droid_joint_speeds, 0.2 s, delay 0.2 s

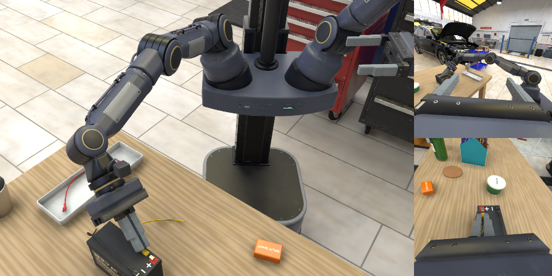R joints 16 67 -18 24 48 64 85, 782 -330 112, 59 50 -63, 76 -61 23, 4. L joints 18 20 10 91 60 91 68, 453 121 353, -4 -100 -7, -100 4 0, 110. Torso joints 487. Camera 1191 -189 779, -74 -2 -68, -3 100 0

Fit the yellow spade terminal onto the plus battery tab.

[-0.02, 0.04, -0.01, -0.06, -0.01, 0.00, 0.04, 1.00, 0.00, 0.00, 0.00, 0.00, 0.00, 0.00, 0.00, 0.00, 0.000]
